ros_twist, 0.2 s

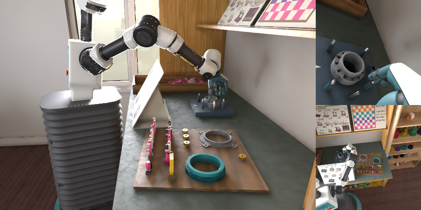R 598 -378 121, 0 -1 -100, 82 58 0, 96, tips 15 -12 123, 21 104 125, 4 106 125, -13 107 121, -28 105 102. Base. Camera -60 -1308 477, 33 88 -34, 93 -36 -2

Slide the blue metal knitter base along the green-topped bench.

twist: {linear: {x: 0.008, y: 0.170, z: -0.009}, angular: {x: -0.01, y: 0.00, z: 0.61}}
gripper: {position: 0.096}
thumb: {thumb_x: 0.000, thumb_y: 0.000, thumb_z: 0.000}
index: {index_x: 0.000, index_y: 0.000, index_z: 0.000}
middle: {middle_x: 0.000, middle_y: 0.000, middle_z: 0.000}
ring: {ring_x: 0.000, ring_y: 0.000, ring_z: 0.000}
little: {little_x: 0.000, little_y: 0.000, little_z: 0.000}
cmd_vel: {linear: {x: 0.000, y: 0.000}, angular: {z: 0.00}}
